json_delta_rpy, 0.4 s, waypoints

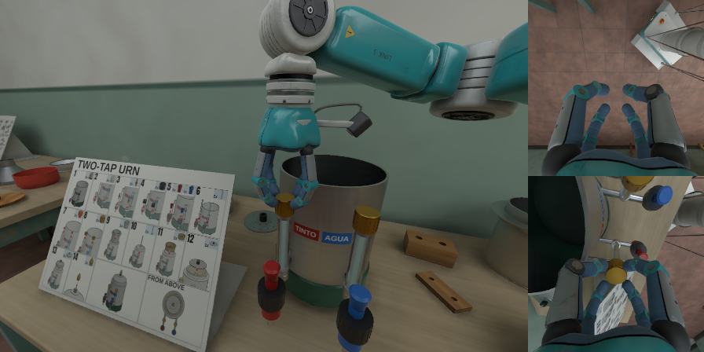R 370 -211 260, 0 1 -100, -6 100 1, 32, tips 0 -24 122, 22 0 123, 0 22 123, -23 0 122. L 354 353 332, 0 -1 -100, -10 -100 1, 30, tips 0 22 123, 22 0 123, 0 -22 123, -22 0 123. Base. Camera 156 -47 392, 80 -48 -35, -51 -86 0

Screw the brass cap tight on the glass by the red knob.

{"right": {"position": {"x": -0.5, "y": 0.0, "z": 10.3}, "rotation": {"roll": 0.0, "pitch": 0.1, "yaw": 11.4}, "grip": 0.29, "thumb": {"thumb_x": 0.0, "thumb_y": -1.2, "thumb_z": 0.4}, "index": {"index_x": 3.1, "index_y": 0.0, "index_z": 0.1}, "middle": {"middle_x": 0.0, "middle_y": 3.0, "middle_z": 0.0}, "ring": {"ring_x": -0.6, "ring_y": 0.0, "ring_z": -0.1}}, "left": {"position": {"x": 0.0, "y": -0.1, "z": 0.1}, "rotation": {"roll": -0.2, "pitch": -0.2, "yaw": -0.9}, "thumb": {"thumb_x": 0.0, "thumb_y": 0.5, "thumb_z": -0.5}, "index": {"index_x": 0.1, "index_y": 0.0, "index_z": 0.0}, "middle": {"middle_x": 0.0, "middle_y": -0.2, "middle_z": 0.3}, "ring": {"ring_x": 0.4, "ring_y": 0.0, "ring_z": 0.4}}, "base": {"forward": -0.4, "left": 0.0, "turn_left": 0.0}}
